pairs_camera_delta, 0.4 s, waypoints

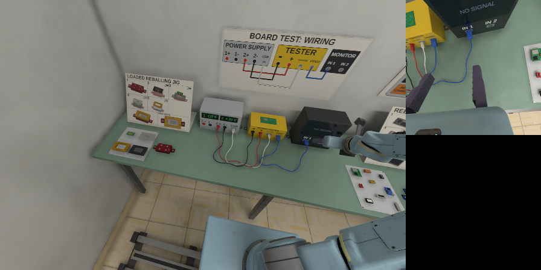R 557 37 679, 14 2 99, 98 16 -14, 72. Base. Camera 749, 0 -65 -76

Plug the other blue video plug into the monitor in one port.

done
